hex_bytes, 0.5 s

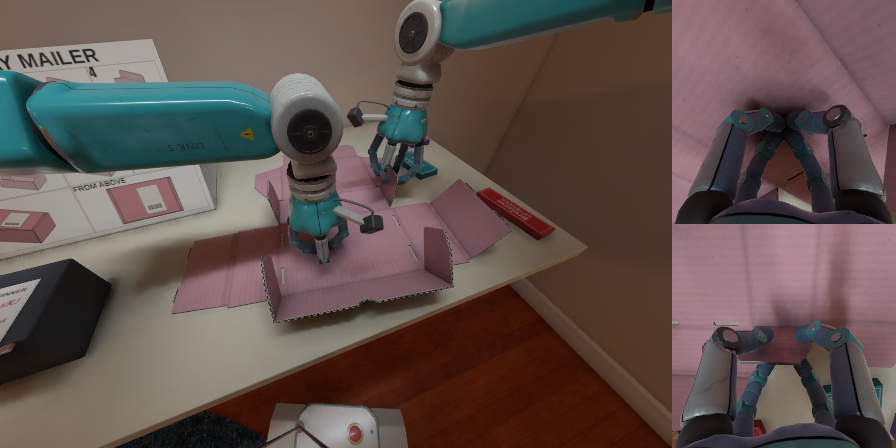R 101 257 382, -11 99 -7, 55 12 82, 31, tips 0 -22 123, 23 0 123, 0 23 123, -22 0 123. L -34 303 233, 0 100 0, 20 -1 -98, 8, tips 0 13 118, 8 0 118, 0 -9 118, -9 0 118. Base. Head 2 46. Camera 313, -2 72 69, 100 3 0

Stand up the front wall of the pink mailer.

8037FF825800800800E308008608017AA8008028007AA802868800803800800800800800800D6C80083A82585E80082D80079582C79780082F800800800800800
